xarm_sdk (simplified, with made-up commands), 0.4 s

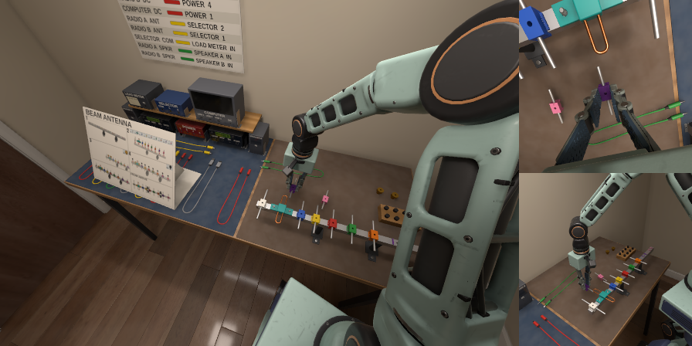R 403 297 79, 1 0 -100, -21 98 0, 19. Head 33 52. Camera -17 177 676, 52 34 -78, 55 -84 0
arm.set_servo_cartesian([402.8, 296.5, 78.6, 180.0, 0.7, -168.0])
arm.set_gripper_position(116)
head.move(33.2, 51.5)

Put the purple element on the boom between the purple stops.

arm.set_servo_cartesian([397.9, 237.3, 151.1, 180.2, 0.2, -167.2])
arm.set_gripper_position(68)
head.move(33.1, 51.5)
